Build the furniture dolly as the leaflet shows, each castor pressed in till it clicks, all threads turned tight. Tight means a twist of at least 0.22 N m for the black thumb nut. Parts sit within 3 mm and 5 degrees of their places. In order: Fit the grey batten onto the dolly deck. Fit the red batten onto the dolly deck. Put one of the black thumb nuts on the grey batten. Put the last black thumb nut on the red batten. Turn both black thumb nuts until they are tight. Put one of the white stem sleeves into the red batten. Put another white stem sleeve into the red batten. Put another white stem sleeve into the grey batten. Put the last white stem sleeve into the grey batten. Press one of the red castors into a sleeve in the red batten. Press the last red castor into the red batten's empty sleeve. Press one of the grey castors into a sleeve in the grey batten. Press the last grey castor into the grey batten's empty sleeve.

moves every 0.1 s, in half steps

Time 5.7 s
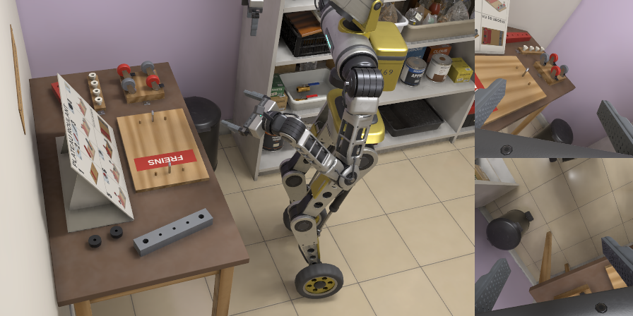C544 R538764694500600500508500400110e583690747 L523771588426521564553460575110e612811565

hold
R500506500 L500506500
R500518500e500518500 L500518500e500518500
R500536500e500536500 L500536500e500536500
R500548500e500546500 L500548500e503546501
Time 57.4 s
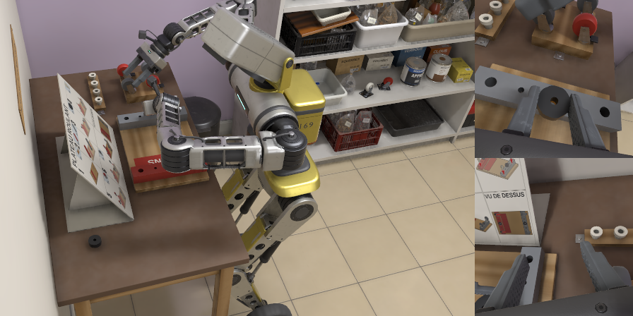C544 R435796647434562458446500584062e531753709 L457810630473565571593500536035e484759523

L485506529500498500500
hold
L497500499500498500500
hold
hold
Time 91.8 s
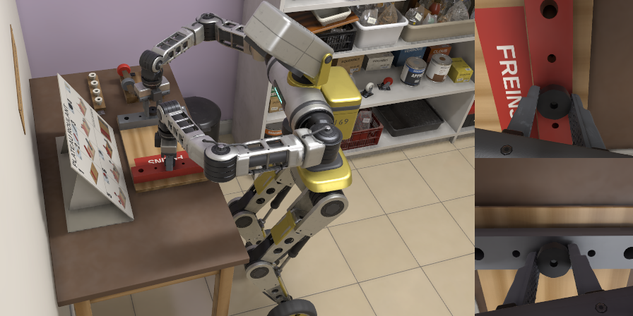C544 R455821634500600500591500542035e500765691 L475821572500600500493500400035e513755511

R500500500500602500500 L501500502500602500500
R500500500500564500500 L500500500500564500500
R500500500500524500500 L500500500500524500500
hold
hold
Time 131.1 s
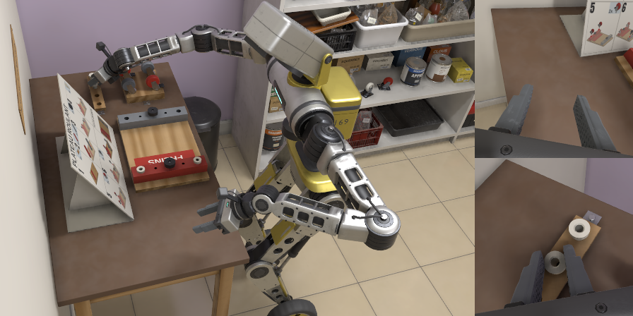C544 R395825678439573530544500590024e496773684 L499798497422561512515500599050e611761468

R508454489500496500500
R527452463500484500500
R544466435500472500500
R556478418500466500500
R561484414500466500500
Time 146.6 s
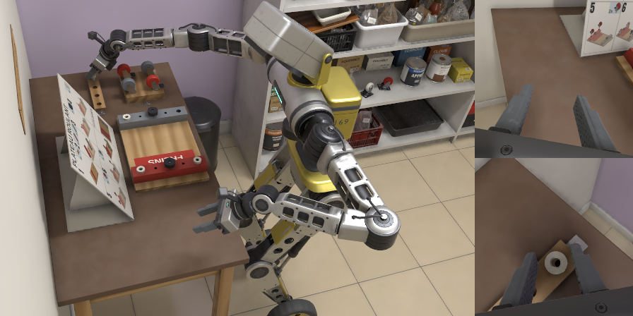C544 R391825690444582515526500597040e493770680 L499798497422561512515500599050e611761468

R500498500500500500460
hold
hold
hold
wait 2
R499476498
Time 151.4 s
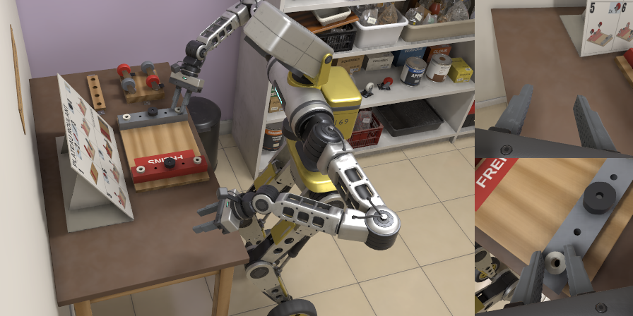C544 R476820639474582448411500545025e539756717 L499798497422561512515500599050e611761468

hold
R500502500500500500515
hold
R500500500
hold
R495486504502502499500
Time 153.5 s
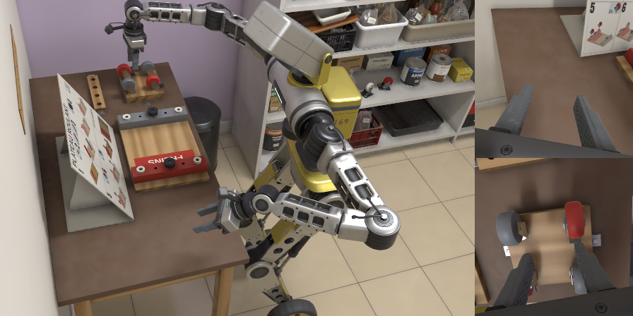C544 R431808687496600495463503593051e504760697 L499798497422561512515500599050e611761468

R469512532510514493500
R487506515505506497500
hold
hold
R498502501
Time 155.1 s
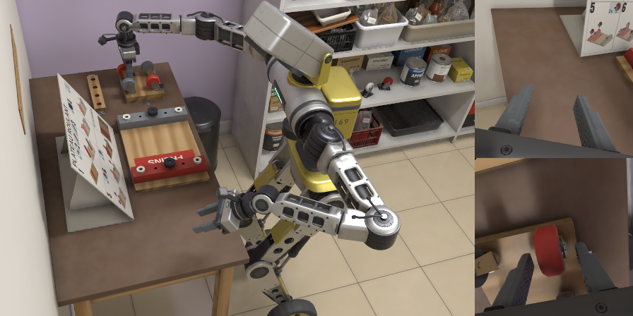C544 R426822691500600500469500595051e498765690 L499798497422561512515500599050e611761468

hold
R500502500
R500500500500500500460
R500500500500500500460
R500500500500500500460
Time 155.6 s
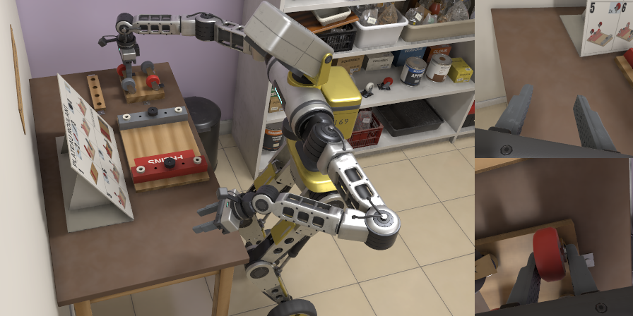C544 R426824691500600500469500595026e498765689 L499798497422561512515500599050e611761468

R500500500500500500490
R500500500500500500490
R500500500500500500490
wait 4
R500474500
R499444498
R501418493500502500500
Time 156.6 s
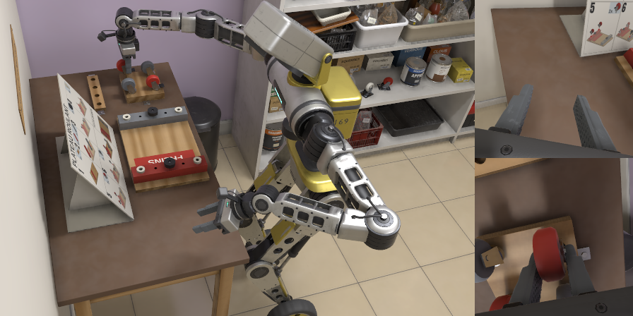C544 R426818691500600500469500595026e499763690 L499798497422561512515500599050e611761468

R504406480500508500500
R510414455500516500500
R516432431500524500500
R520462411500532500500
R522488401499536498500
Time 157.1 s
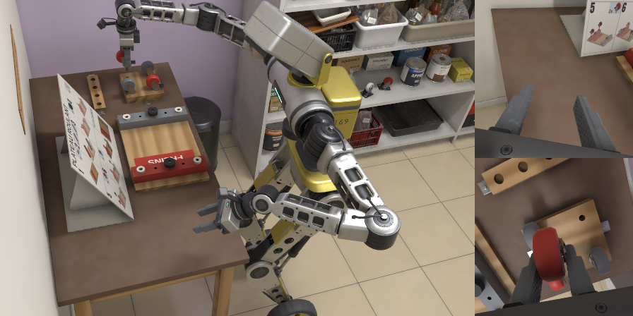C544 R430799674499600501489499599026e499757691 L499798497422561512515500599050e611761468

R523504398499536498500
R522508397499536498500
R522508397500538500500
R522506397498538501500
R523508398498536501500
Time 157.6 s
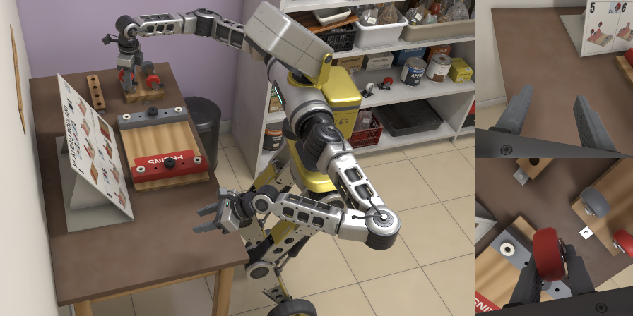C544 R435801649500600500520500598026e496760686 L499798497422561512515500599050e611761468

R523508398499536498500e478500464
R522508397499538498500
R520506398500538500500
R523508398500538500500
R523506398500538500500
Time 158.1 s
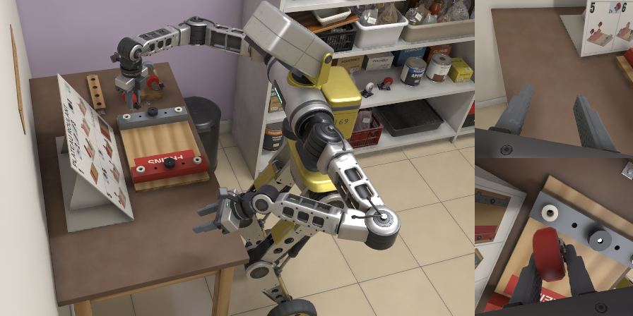C544 R442803619500600500555500584026e489761674 L499798497422561512515500599050e611761468

R522506397500536500500
R522508397500536500500
R523508398498538501500
R523506398498538501500
R521506399500536500500
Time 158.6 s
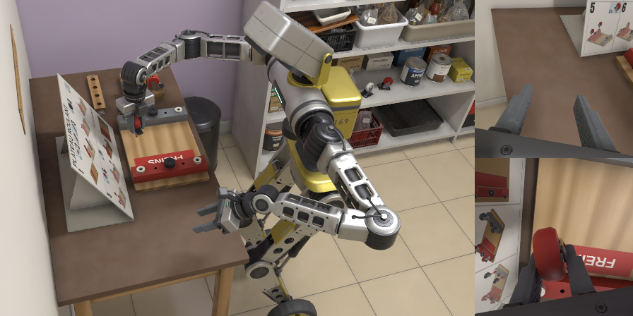C544 R448805591500600500580500560026e484762655 L499798497422561512515500599050e611761468

R520506398500536500500
R523506398500536500500
R523506403500536500500
R517506419498530501500
R513504439498522501500
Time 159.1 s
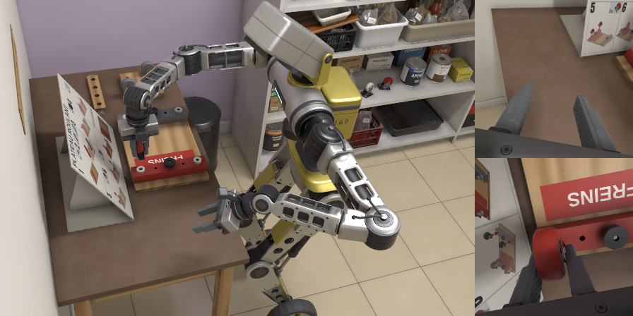C544 R453807566500600500594500533026e484762632 L499799497422561512515500599050e611761468

R507502468500512500500
hold
R500500500
hold
hold
R501508502
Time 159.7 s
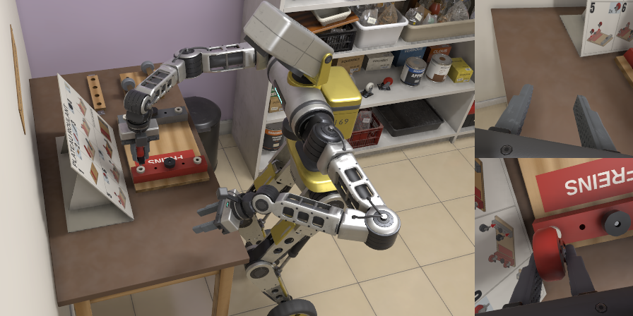C544 R454807563500600500595500530026e485762628 L499798497422561512515500599050e611761468

R499516503499500503500
R499520503
R498518501
R498518501
R500520500
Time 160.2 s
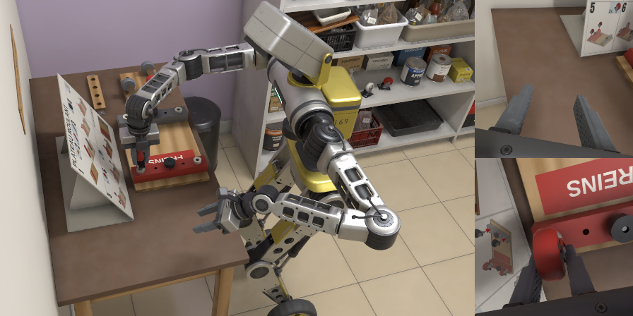C544 R453812564499600500595501530026e485764629 L499798497422561512515500599050e611761468

R500524500
R500528500
R500528500
R500528500
R500536500
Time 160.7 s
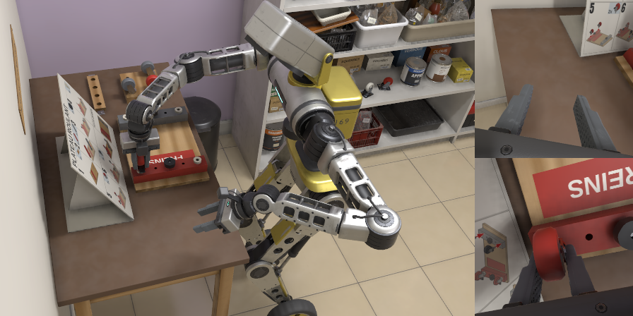C544 R453817564499600500595501530026e485767629 L500798497422561512515500599050e611760468

R500546500
R500546500
hold
hold
hold
R498532501
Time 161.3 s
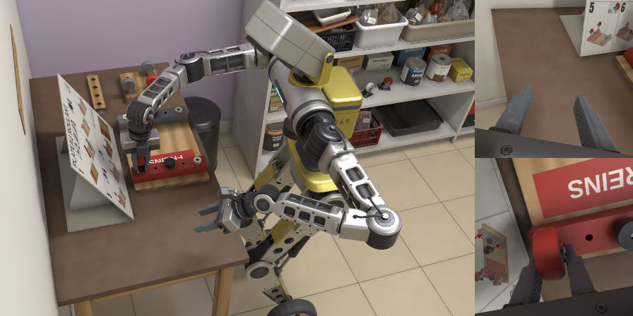C544 R454817564499600500595501530026e486767629 L500798497422561512515500599050e611760468

R498518501
R500504500
R500494500
R500492500
hold
hold
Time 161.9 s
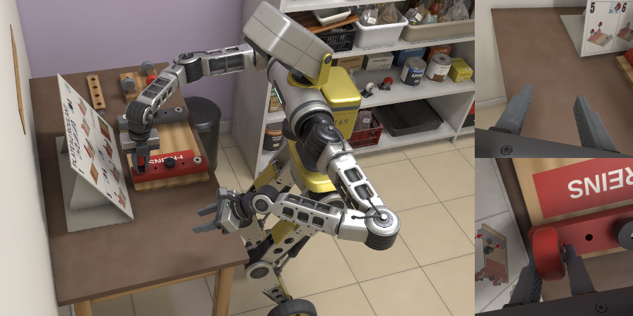C544 R454817564499600500595501530026e485767629 L499799497422561512515500599050e611761468

R500494500500500500524
R500494500
hold
hold
R500488500
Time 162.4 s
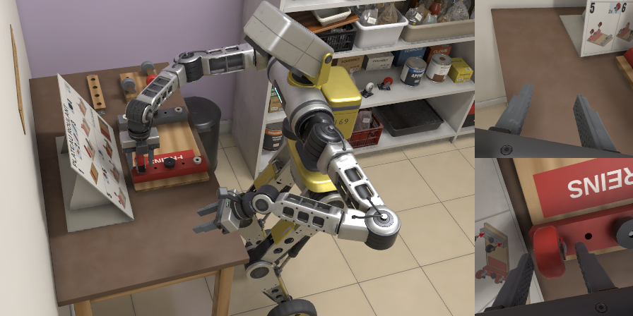C544 R453816564499600500595501530050e485766629 L499798497422561512515500599050e611761468

R500460500
R509436509500496500500 L500500500
R523422525500488500500
R539438546500478500500
R554474563500470500500e491492584
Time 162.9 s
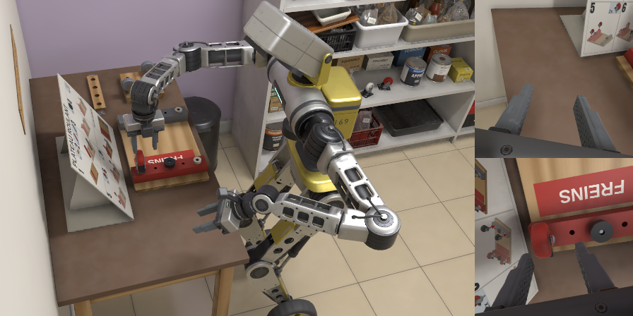C544 R458801569499600500592501538050e484760636 L499798497422561512515500599050e611761468

R565508576501464497500e496500599
R569526580501462497500
R571532579501462497500
R571532579502462499500
R563530572502466499500
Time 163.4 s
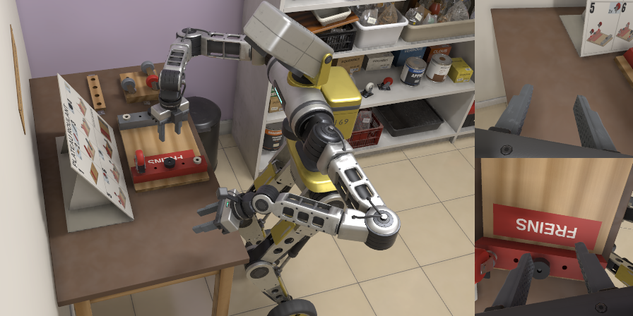C544 R474805588499600500576501564050e485763661 L499798497422561512515500599050e611761468

R550526558501472497500
R533518537501482497500
R515508517
hold
hold
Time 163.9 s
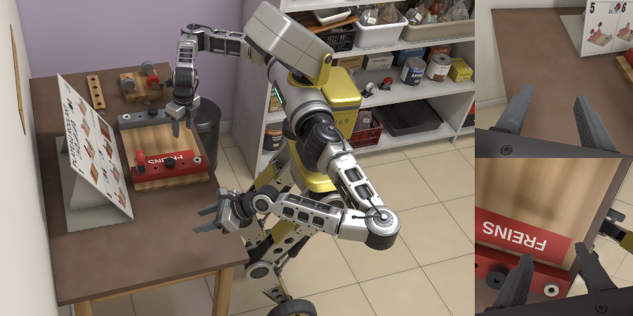C544 R483809598499600500564500577050e488765670 L499798497422561512515500599050e611761468

B500500499
B496500489
B488500472
B481501457
R504498503 L502498504 B479501453
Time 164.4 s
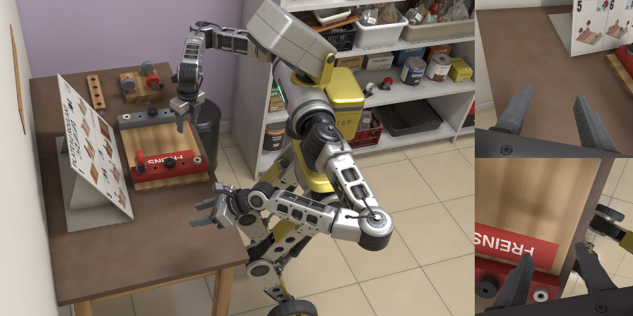C544 R488809607500600500570500572050e498765677 L497798504423561518523500597050e606761467

B482501461
B490500479
hold
R496502497 L498502496
hold
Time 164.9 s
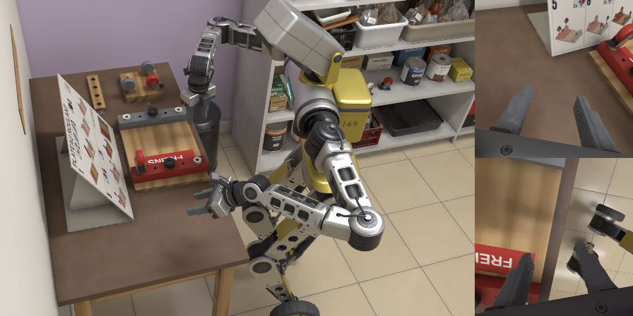C544 R494809614500600500575500566050e509765684 L495799511425562523530500596050e601761466

hold
hold
hold
R491480513500492500500
R481464529500484500500
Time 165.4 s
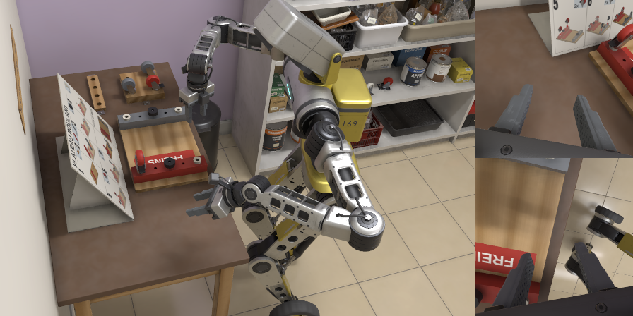C544 R493808615500600500573500568050e509764685 L495799511425561523530500596050e601761466

R469468550500476500500
R462486565500466500500
R456500572500462500500
R455506572500462500500
R453508573500462500500
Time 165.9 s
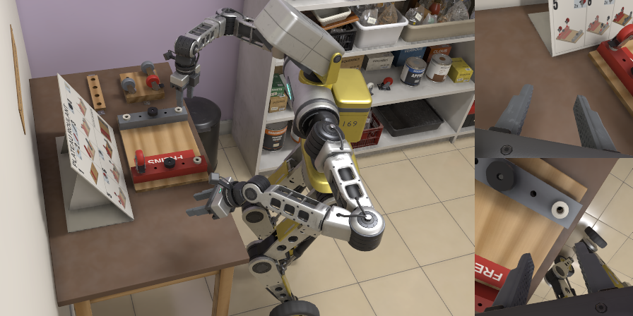C544 R483804632500600500550500587050e516762695 L495798511425561523530500596050e601761466

R455510572500460500500
R455510572501460502500
R455510572501462502500
R455510572500462500500
R454510571500460500500
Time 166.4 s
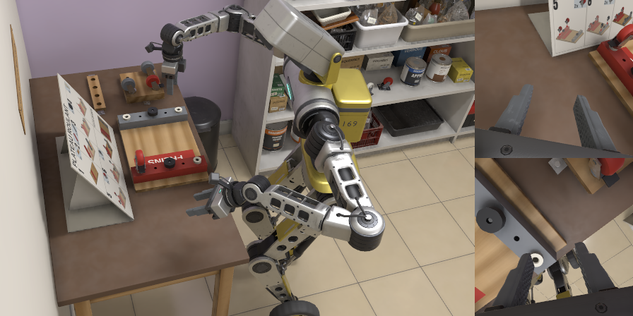C544 R470807653500600500513500599050e522762702 L495798511425561523530500596050e601761466

R455510572501460502500
R455510572501460502500
R455510572500462500500
R457508569500462500500
R463506557501468502500
